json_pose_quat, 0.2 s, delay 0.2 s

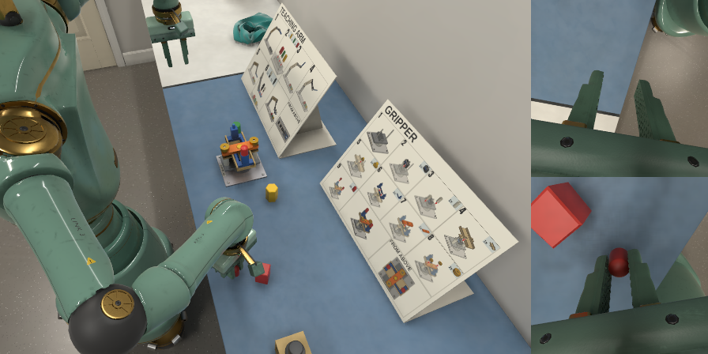R 374 -357 32, -1 0 -100, -83 -56 1, 19. L 373 174 259, 0 1 -100, -100 0 0, 33. Base. Camera 316 -755 847, 20 61 -77, 95 -31 0
{"right": {"position": [0.374, -0.357, 0.032], "rotation": [0.003, 0.883, -0.469, -0.004], "gripper": 0.019}, "left": {"position": [0.373, 0.174, 0.259], "rotation": [0.005, -0.706, 0.708, 0.002], "gripper": 0.033}, "base": [0.000, 0.000, 0.000]}

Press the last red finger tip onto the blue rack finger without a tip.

{"right": {"position": [0.375, -0.357, 0.074], "gripper": 0.009}}
